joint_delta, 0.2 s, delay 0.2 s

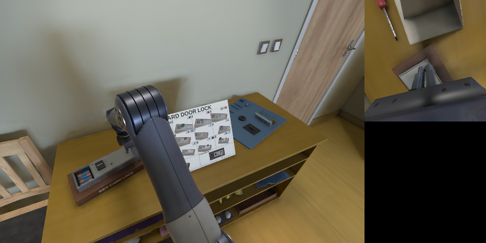R joints -2 50 69 -8 62 106, 594 -5 100, -2 -12 -99, -98 18 0, 8. Torso joints 478. Base. Camera 12 106 734, 64 -43 -64, -55 -83 0

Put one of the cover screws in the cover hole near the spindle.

R503500504504498495497 B500500500
